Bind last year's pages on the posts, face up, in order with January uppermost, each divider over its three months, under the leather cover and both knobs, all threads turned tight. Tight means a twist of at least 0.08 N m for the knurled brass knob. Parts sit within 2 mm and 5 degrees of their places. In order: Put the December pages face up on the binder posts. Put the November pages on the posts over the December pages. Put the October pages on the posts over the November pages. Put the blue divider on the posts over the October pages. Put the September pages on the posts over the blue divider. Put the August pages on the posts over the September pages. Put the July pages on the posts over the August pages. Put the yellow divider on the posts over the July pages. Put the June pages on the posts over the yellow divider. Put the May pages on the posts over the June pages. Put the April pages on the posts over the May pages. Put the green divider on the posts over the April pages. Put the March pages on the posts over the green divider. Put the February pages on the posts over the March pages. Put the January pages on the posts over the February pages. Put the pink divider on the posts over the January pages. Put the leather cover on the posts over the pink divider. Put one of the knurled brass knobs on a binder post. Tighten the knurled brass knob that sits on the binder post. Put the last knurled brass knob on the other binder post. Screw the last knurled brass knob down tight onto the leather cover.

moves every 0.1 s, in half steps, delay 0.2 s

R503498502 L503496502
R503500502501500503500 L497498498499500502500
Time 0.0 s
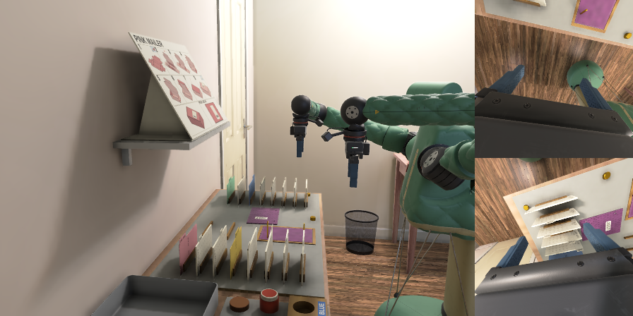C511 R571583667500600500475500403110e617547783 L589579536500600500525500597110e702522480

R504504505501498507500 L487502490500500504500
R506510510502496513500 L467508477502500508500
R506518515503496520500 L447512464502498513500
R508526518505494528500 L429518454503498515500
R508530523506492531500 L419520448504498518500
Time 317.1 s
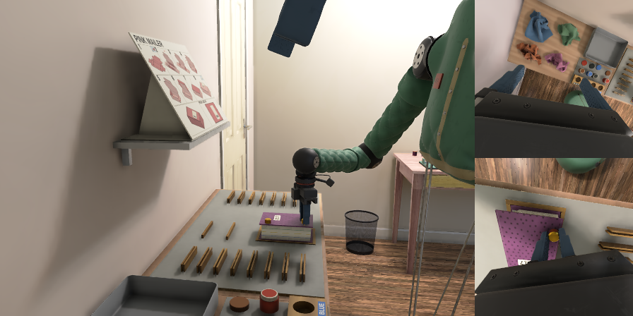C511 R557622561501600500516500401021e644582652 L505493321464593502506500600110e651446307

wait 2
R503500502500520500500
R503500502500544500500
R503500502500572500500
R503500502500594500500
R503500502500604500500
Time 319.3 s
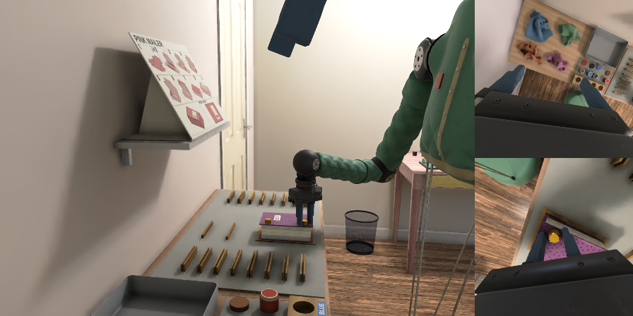C511 R557624561500600500416500446033e652593641 L505493321464593502506500600110e651446307

R502496501498386499500
R502496501498388499500
R502496501500390500500
R502498501500390500500
R502498501498388499500
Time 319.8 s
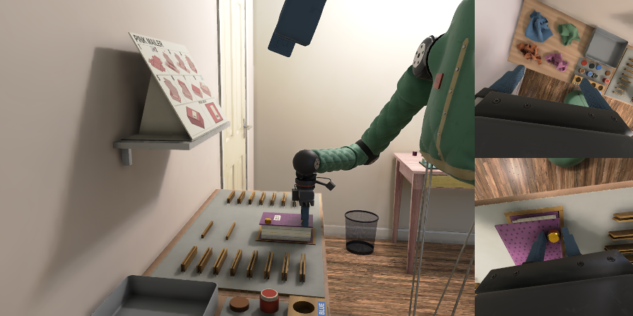C511 R557623561500600500501500400033e640577656 L505493321464593502506500600110e651446307

R503498504498386499500
R503498504497390501500
R503498502499386502500
R502498501500386500500
R502496501500388500500
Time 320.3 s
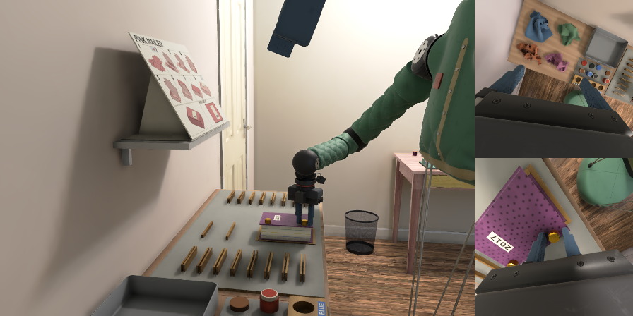C511 R557624562500600500585500447033e631565664 L505493321464593502506500600110e651446307

R502496501498388499500
R502498501498388499500
R501498503500386500500
R503498502499390502500
R503498502499388502500
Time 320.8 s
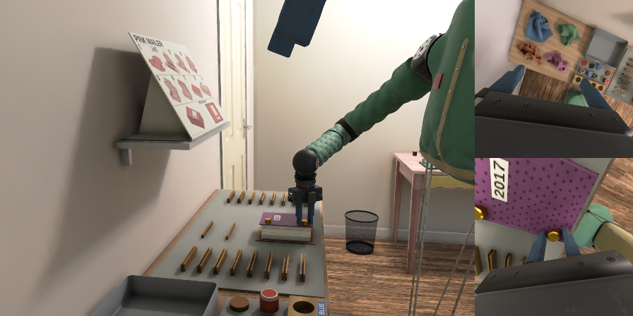C511 R557623561501600500589499545033e624555668 L505493321464593502506500600110e651446307

R502498501500386500500
R502498501500386500500
R502498501500390500500
R501498503500386500500
R501498503500390500500
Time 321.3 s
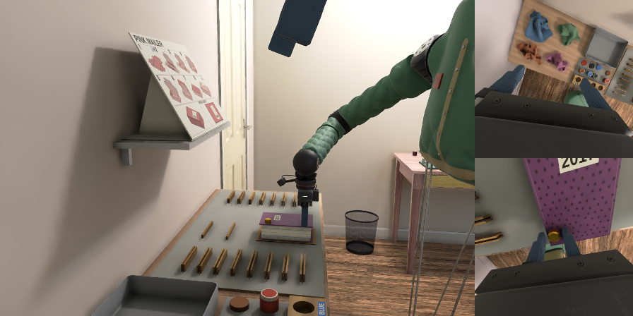C511 R557624561500600500511500599033e617547670 L505493321464593502506500600110e651446307

R503498502498410499500
R503498502498432499500
R503498502500462500500
hold
hold
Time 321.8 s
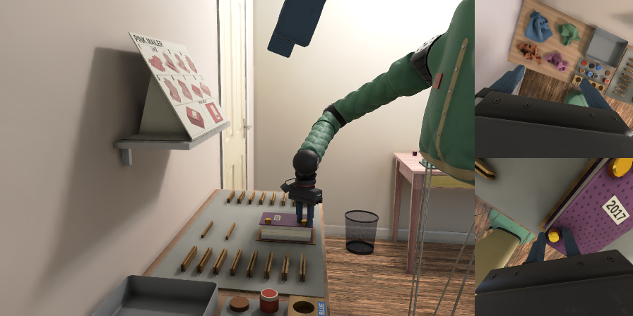C511 R557624562500600500431500572033e612540672 L505493321464593502506500600110e651446307

R502498501498500499467
hold
hold
hold
R502498501500504500500
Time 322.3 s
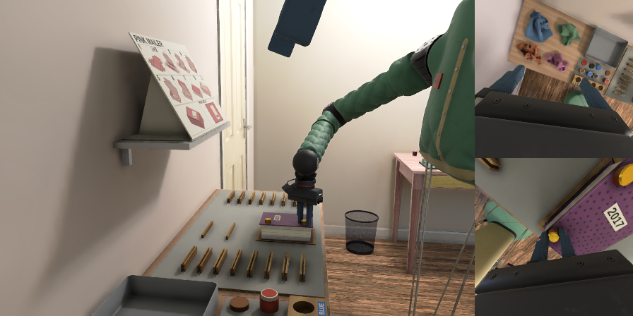C511 R557624562501600500426501568021e612540672 L505493321464593502506500600110e651446307

R502498501500524500500
R502498501500550500500
R502498501500580500500
R502498501502600501500
R502498501502610501500
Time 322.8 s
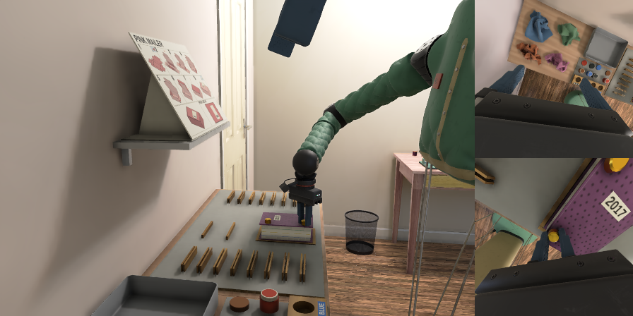C511 R557624561501600500445501584021e613541671 L505493321464593502506500600110e651446307

R502498501500612500500
R502498501500612500500
R502498501500614500500
R503498502500612500500
R503498502500614500500
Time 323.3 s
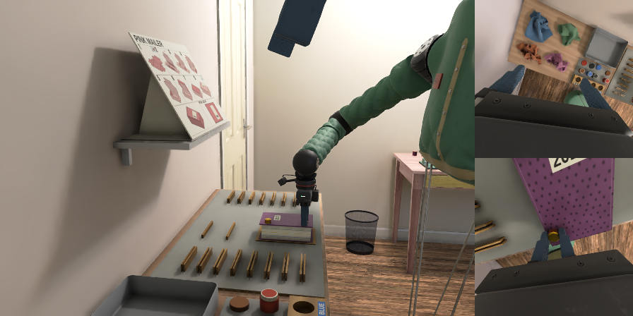C511 R557624561500600500539500592021e619549670 L505493321464593502506500600110e651446307

R503498502501614498500
R503498502501614498500
R503496502500612500500
R503496502501614498500e517536482
R503496502501614498500
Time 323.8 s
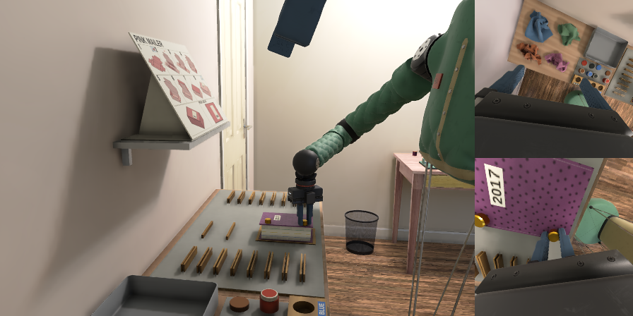C511 R557624561500600500599500516021e626557667 L505493321464593502506500600110e651446307

R503498502501612498500
R503496502500612500500
R503496502500614500500
R503498502499614497500
R503496502499610497500
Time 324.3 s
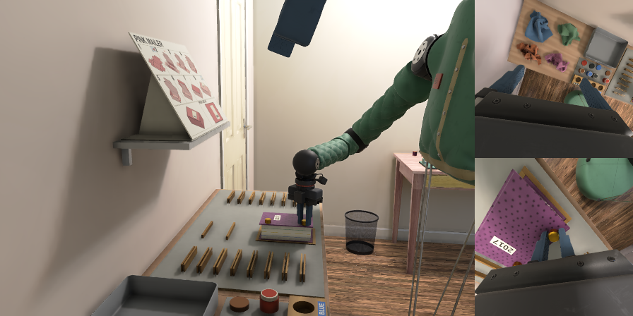C511 R557624561500600500565500424021e633567663 L505493321464593502506500600110e651446307

R503496502500612500500
R504496500500612500500
R504496500500614500500
R504496500500612500500
R504496500498612499500
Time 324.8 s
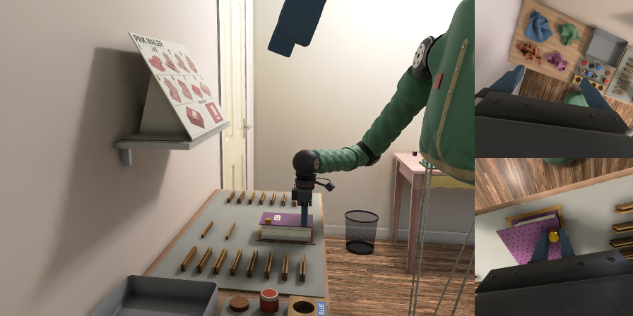C511 R557624561500600500470500405021e643580654 L505493321464593502506500600110e651446307

R504496500498610499500
R504496500500592500500e528548442
R504496500500568500500e502516480
R504496500498538499500e487498502
hold
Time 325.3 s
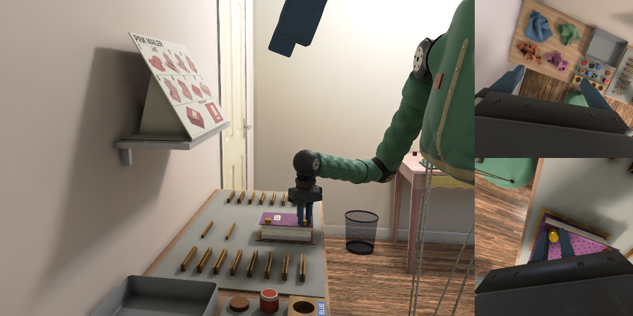C511 R557624562500600500406500466021e654594639 L505493321464593502506500600110e651446307

hold
hold
R504496500500498500512
hold
hold
hold
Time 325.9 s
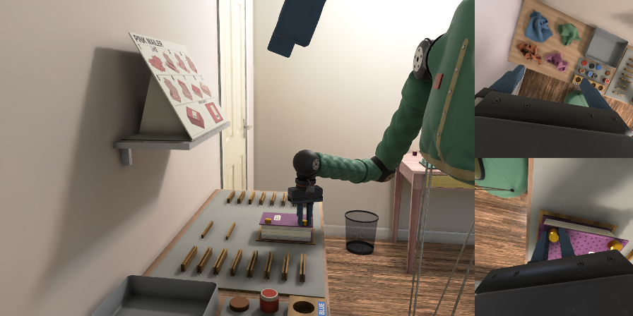C511 R557624562500600500403500477021e654594640 L505493321464593502506500600110e651446307

R500498500500494500500
R499498502500474500500
R499498502500450500500
R502498501498422499500
R503498502498400499500
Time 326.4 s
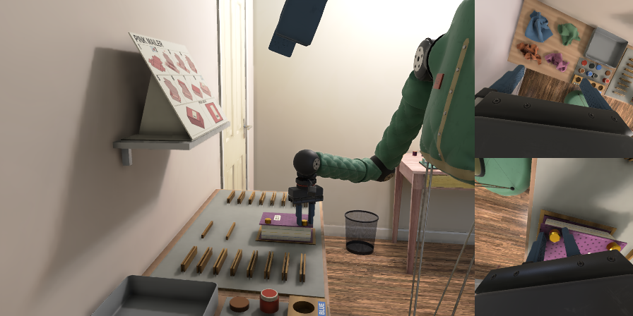C511 R557623561500600500405500470033e652593641 L505493321464593502506500600110e651446307

R503498504499390502500
R502498501499388502500
R502498501498388499500
R502496501498388499500
R503498502500386500500
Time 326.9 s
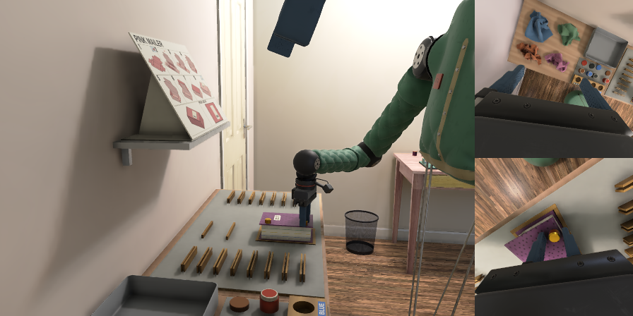C511 R557624561500600500461500408033e643579654 L505493321464593502506500600110e651446307

R503498502500388500500
R502498501500388500500
R501496503498390499500
R502498501498388499500
R503498502500388500500
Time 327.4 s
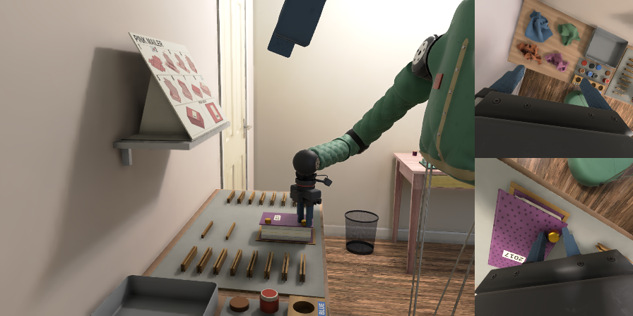C511 R557624561500600500557500418033e633567663 L505493321464593502506500600110e651446307

R502498501499386502500
R502496501500386500500
R502498501500390500500
R502498501498388499500
R503498504498386499500
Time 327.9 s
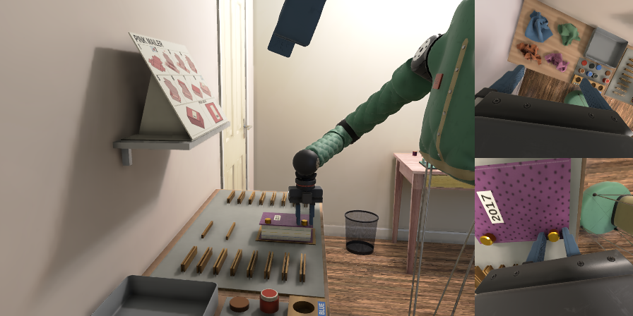C511 R557623561500600500600500505033e625557667 L505493321464593502506500600110e651446307

R503498502500388500500e467466507
R503498502499388502500
R502496501499388502500
R502498501500388500500
R502498501500388500500
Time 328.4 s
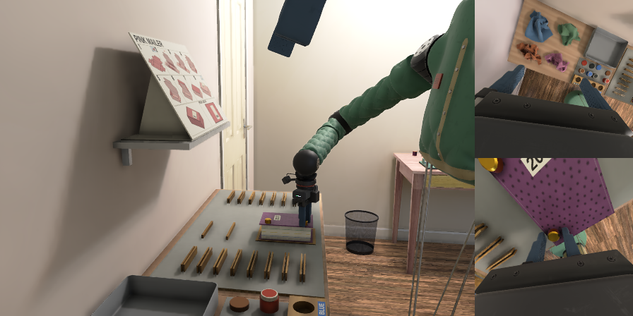C511 R557624561500600500548500588033e618548670 L505493321464593502506500600110e651446307

R501498503498388499500
R501496503498390499500
R502498501500410500500
R502498501500432500500
R503498502500460500500
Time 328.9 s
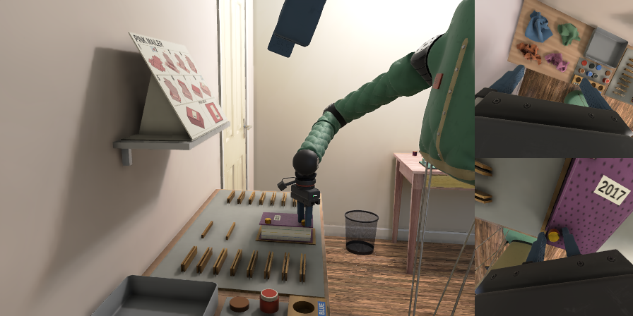C511 R557623562500600500452500588033e612540672 L505493321464593502506500600110e651446307

hold
hold
R502498501500500500467
hold
hold
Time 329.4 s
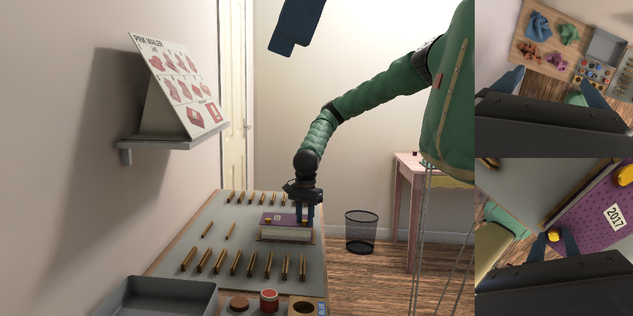C511 R557623562500600500426500568033e610538672 L505493321464593502506500600110e651446307

hold
R502498501499506502500
R502498501499526502500
R502498501500550500500
R502498501500578500500
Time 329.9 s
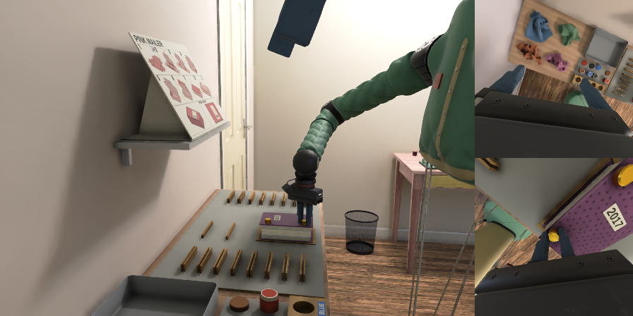C511 R557623562500600500427500569020e610538672 L505493321464593502506500600110e651446307

R502498501500600500500
R502498501500610500500
R503498502500614500500
R503498502500612500500
R503498502500612500500
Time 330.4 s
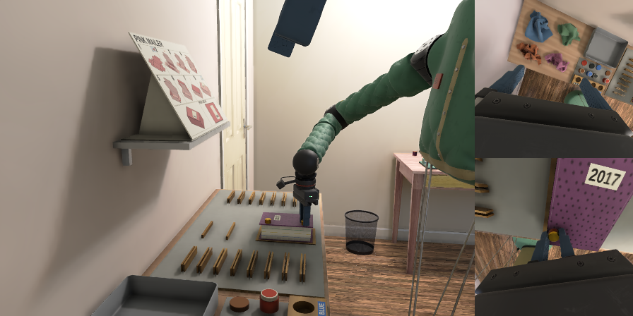C511 R557623561500600500490500600020e615543671 L505493321464593502506500600110e651446307

R503498502500614500500
R503498502500614500500
R503498502500612500500e514530487
R503498502501612498500
R503498502501610498500
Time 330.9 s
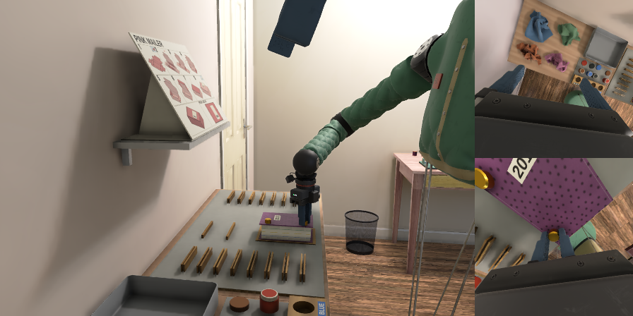C511 R557623561500600500579500561020e621551669 L505493321464593502506500600110e651446307

R503498502500614500500
R503498502500614500500
R503498502500610500500
R503498502500612500500
R503498502500612500500
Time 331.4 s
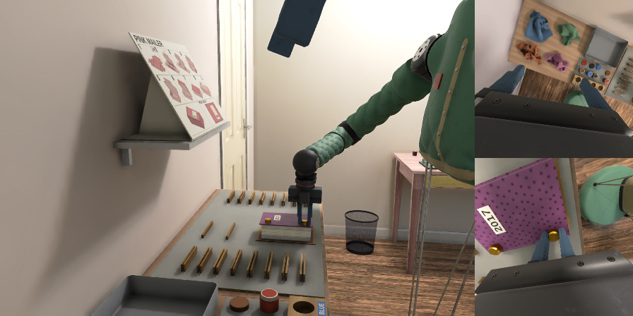C511 R557623561500600500594500465020e628560666 L505493321464593502506500600110e651446307

R503498502500614500500
R503498502498612499500
R503498502498610499500
R503498502501612498500
R504498500501614498500e530554457
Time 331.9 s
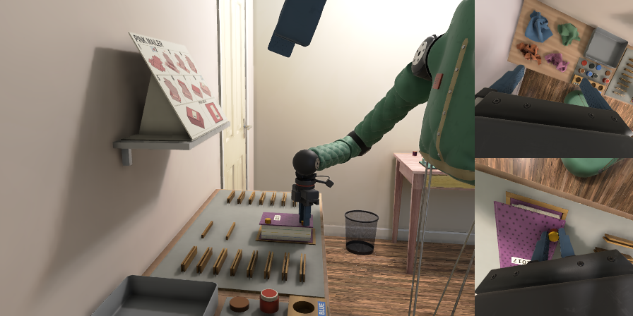C511 R557623561500600500520500402020e636571660 L505493321464593502506500600110e651446307

R504498500500614500500
R504498500500612500500
R504498500500610500500
R504498500498592499500
R504498500498570499500
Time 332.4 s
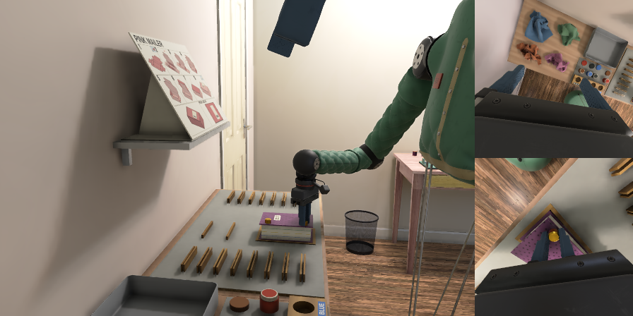C511 R557623562500600500427500431020e646584650 L505493321464593502506500600110e651446307

R504498500500540500500
hold
hold
hold
R504498500498498499513
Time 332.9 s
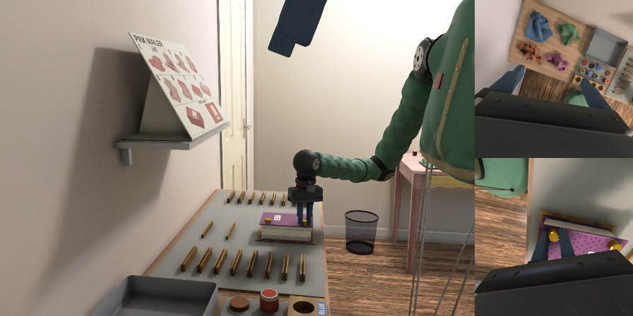C511 R557623562500600500403500477020e653593640 L505493321464593502506500600110e651446307

hold
hold
hold
R500498500500496500500
R499498502500476500500
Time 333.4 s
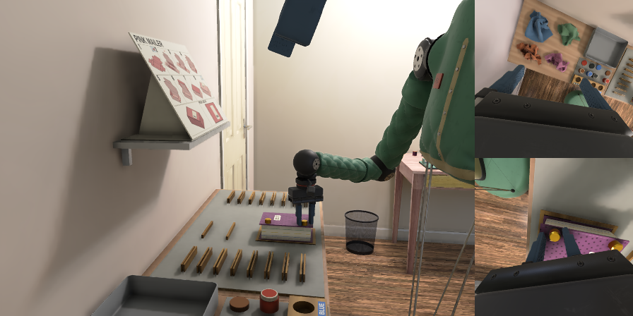C511 R558623562500600499403500477033e654593640 L505493321464593502506500600110e651446307

R499498502500448500500e465470533
R501498503500420500500
R502498501500400500500
R503496502500390500500
R503496502497388501500
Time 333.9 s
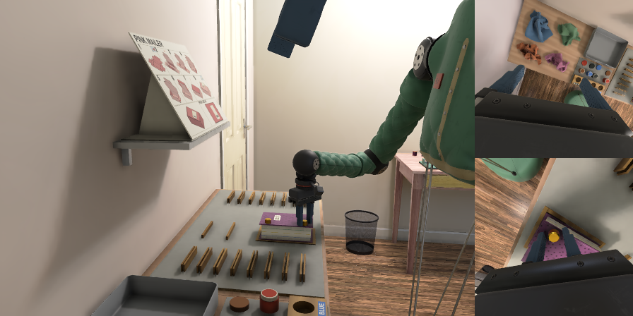C511 R557624561500600500421500438033e648587647 L505493321464593502506500600110e651446307

R503498502498388499500
R502498501500388500500
R502498501500386500500
R502498501498386499500
R502498501498390499500
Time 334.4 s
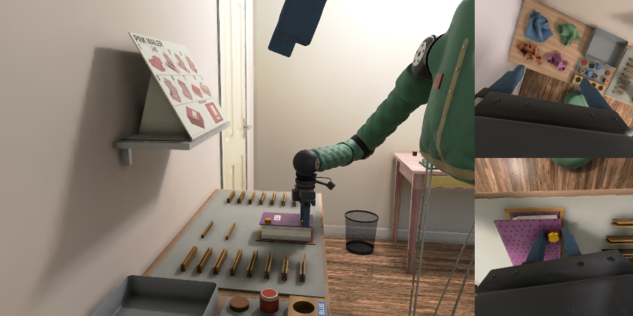C511 R557623561500600500511500401033e638573659 L505493321464593502506500600110e651446307

R501496503498388499500
R502496501497386501500
R503498504499386502500
R503498502500388500500
R502498501500386500500
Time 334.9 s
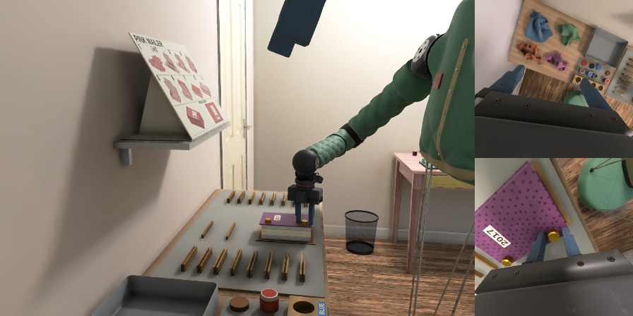C511 R557623561500600500590500456033e629562665 L505493321464593502506500600110e651446307

R502498501500390500500
R501498503500390500500
R502496501498390499500
R502496501498390499500
R503498502499386502500
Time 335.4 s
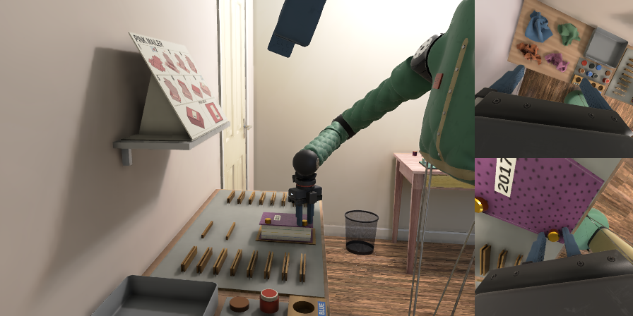C511 R557624561500600500585499553033e622553669 L505493321464593502506500600110e651446307

R503498502499386502500
R502498501500388500500e468468505
R502498501500388500500
R501498503500388500500
R502498501498392499500
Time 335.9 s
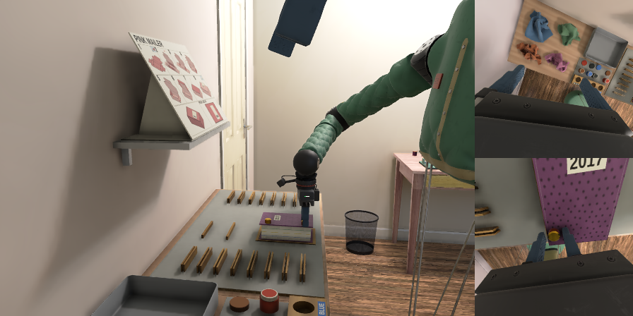C511 R557623561500600500499500600033e615544671 L505493321464593502506500600110e651446307

R502498501498408499500
R502498501500432500500
R502498501500462500500
hold
R503498504
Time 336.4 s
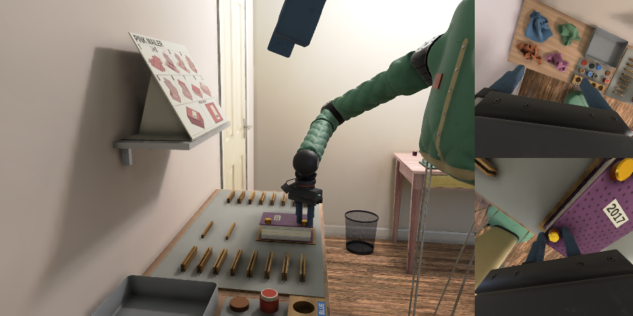C511 R557623561500600500428500570033e610538672 L505493321464593502506500600110e651446307

R503496504499500502467
hold
R502498501500500500500
hold
R502500501500504500500
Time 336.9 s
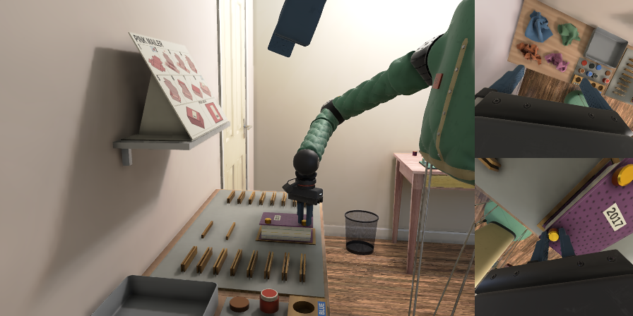C511 R557623562500600500426500568021e610537672 L505493321464593502506500600110e651446307

R502500501500524500500
R502500501500550500500
R502500501500580500500
R502500501500602500500
R502500501500612500500
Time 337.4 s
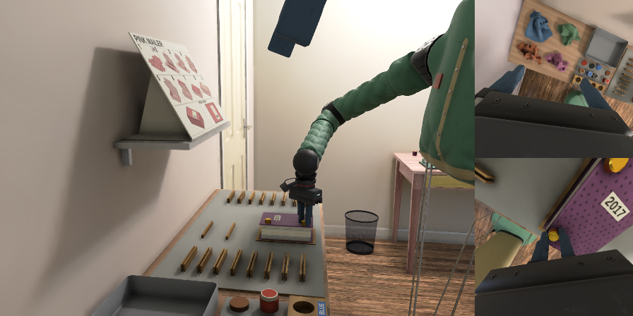C511 R557623562500600500444500583020e611539672 L505493321464593502506500600110e651446307

R502500501500616500500
R502500501500616500500
R502500501500614500500
R502498501500614500500
R501498503500614500500
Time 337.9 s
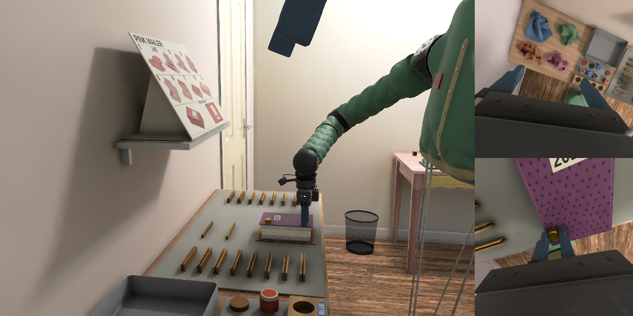C511 R557623561500600500539500592020e617546671 L505493321464593502506500600110e651446307

R501498503500612500500
R503498504500614500500e518532487
R503498504501612498500
R503498504501612498500
R503498502500612500500
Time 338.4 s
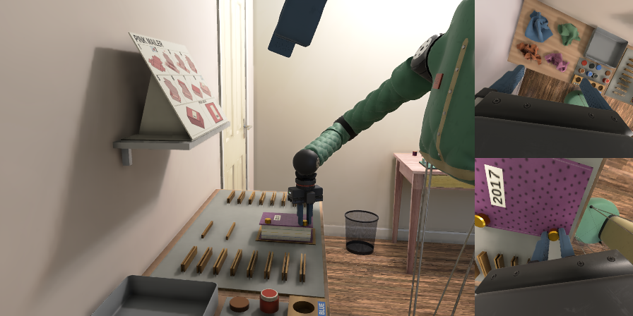C511 R557623561500600500599500514020e623554668 L505493321464593502506500600110e651446307

R503498502500612500500
R505498503501610498500
R505498503501612498500
R505498503500614500500
R505498503498612499500e528542474
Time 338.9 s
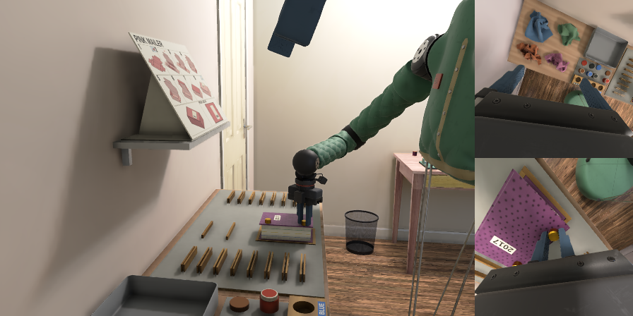C511 R557623561500600500565500424020e630564664 L505493321464593502506500600110e651446307

R505498503499612497500
R506498501499612497500
R504498500501612498500
R504498500500614500500
R504498500500612500500
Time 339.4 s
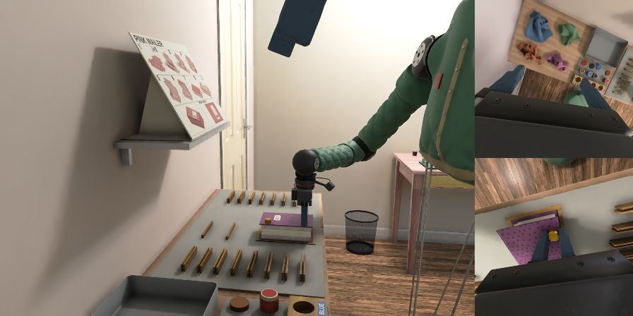C511 R557623562500600500470500405020e639575658 L505493321464593502506500600110e651446307

R504498500498610499500
R504498500498592499500
R504498500500568500500
R504498500500538500500e508522473
hold
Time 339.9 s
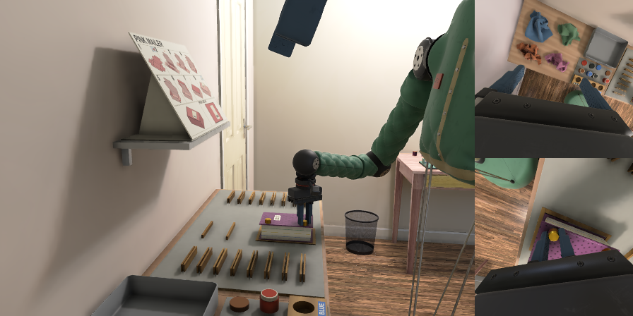C511 R557623562500600500406500466020e650590645 L505493321464593502506500600110e651446307

hold
hold
R504498500500500500513
hold
hold
hold
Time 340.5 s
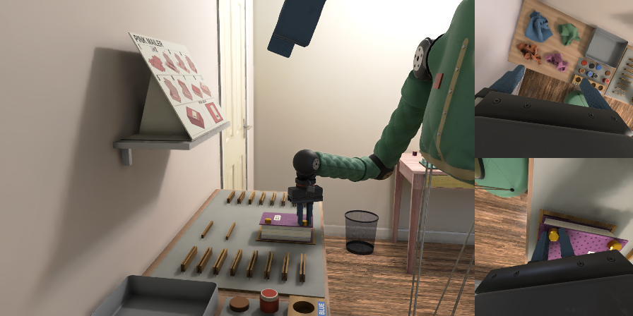C511 R557623562500600500403500477020e652592642 L505493321464593502506500600110e651446307

R500498500498494499500
R500498500498476499500
R502498501500454500500
R501498503500426500500
R501498503499406502500
